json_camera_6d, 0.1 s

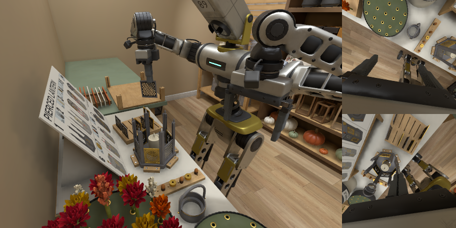R -86 -141 749, 6 88 47, 24 -47 85, 2. L 188 25 443, 0 88 48, -67 -35 66, 110. Base. Camera 546, 0 -88 -48
{"right": {"position": [-0.086, -0.141, 0.749], "rotation": [-0.970, -0.061, 0.237, 0.237, -0.472, 0.849], "gripper": 0.002}, "left": {"position": [0.188, 0.025, 0.443], "rotation": [-0.745, 0.319, -0.586, -0.667, -0.354, 0.656], "gripper": 0.110}, "base": [0.000, 0.000, 0.000]}

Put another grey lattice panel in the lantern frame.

{"right": {"position": [-0.062, -0.105, 0.732], "rotation": [-0.994, 0.033, 0.104, 0.075, -0.480, 0.874], "gripper": 0.000}, "left": {"position": [0.188, 0.024, 0.443], "rotation": [-0.745, 0.319, -0.586, -0.667, -0.355, 0.655], "gripper": 0.110}, "base": [0.000, 0.000, 0.000]}
